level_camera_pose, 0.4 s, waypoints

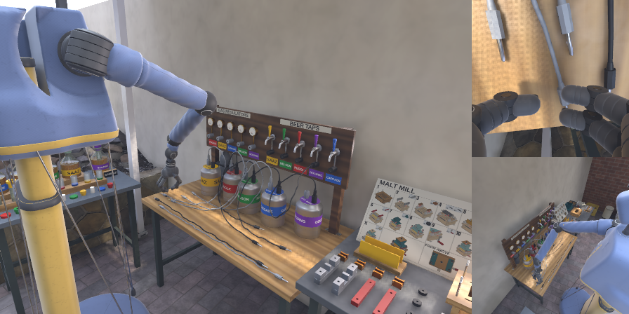R -416 797 1745, -12 99 12, -82 -3 -57, 22, tips 0 -23 159, 15 21 160, -15 22 160. Base. Camera 845, 1 31 95, 100 -2 0
R396699686488599512418497443022t500500500i500500500m500500500 B500500500

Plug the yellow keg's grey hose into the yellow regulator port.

R387700689486598514436502423022
